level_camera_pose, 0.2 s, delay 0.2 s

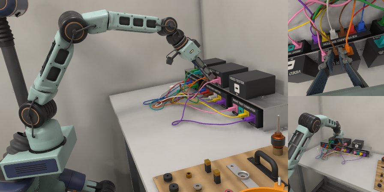R 235 312 1099, 57 81 14, -24 0 97, 17. Base. Camera 444, -4 32 95, 99 14 0
R559578525557581514476500597017 B500500500

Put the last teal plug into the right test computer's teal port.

R553570532556581517470500595008
